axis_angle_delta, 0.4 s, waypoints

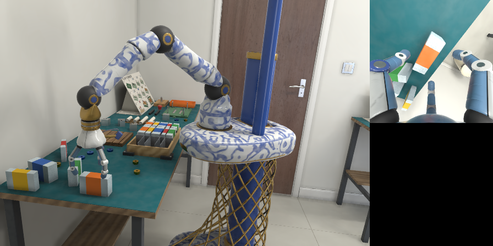R 596 87 900, -2 -2 -100, 58 82 -3, 96, tips 0 -56 147, 48 28 147, -49 28 147. Base. Camera 732 1012 1342, -44 -85 -28, -89 45 5

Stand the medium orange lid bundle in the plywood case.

position: -0.1 -0.1 -0.2; rotation: 0.35 -0.77 -0.54 0.2; gripper: 9.0; thumb: 0.0 0.6 0.0; index: -0.4 -0.3 0.0; middle: 0.5 -0.2 0.0
base: 0.0 0.0 0.0
